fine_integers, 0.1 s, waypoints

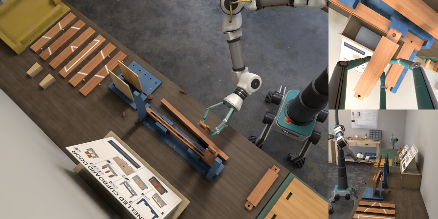R 570 -451 1008, 94 -26 -20, 27 96 3, 49, tips 0 -45 203, 22 10 200, -21 11 200. Base. Camera 955 -377 2255, -29 -23 -93, -45 89 -8
56979,-45094,100804,2627,17555,-1736,4909,0,-4488,20293,2151,1031,19982,-2149,1091,19957,0,0,0

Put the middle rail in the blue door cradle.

57763,-49696,102394,2505,16745,-1801,3388,0,-1802,19935,1290,-1010,19382,-1375,-882,19394,2,2,0
